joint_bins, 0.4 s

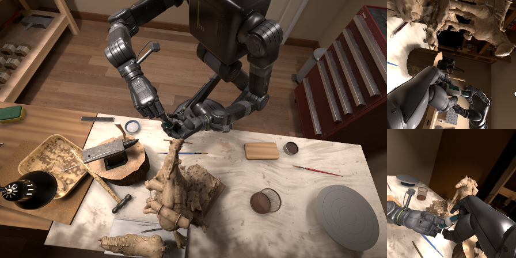R joints 77 5 -65 79 93 -51 -5, 453 205 252, -19 44 -88, 31 87 38, 29, tips 15 16 124, 15 77 125, 6 44 70, -10 40 66, -22 39 59. L joints -10 12 8 123 83 -20 77, 450 222 223, 51 -59 63, -85 -24 46, 12, tips 12 -29 124, 16 -66 125, 7 -46 63, -10 -43 56, -22 -42 51. Torso joints 287. Camera 613 511 785, -34 -33 -88, -77 63 6

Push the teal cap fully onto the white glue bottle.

128 128 128 129 127 128 129 75 128 128 128 128 128 128 128 128 130 128 128 128 128 128 128 128 128 128 128 129 128 127 0 128 128 128 128 128 128 128 128 128 128 128 128 128 128 128 128
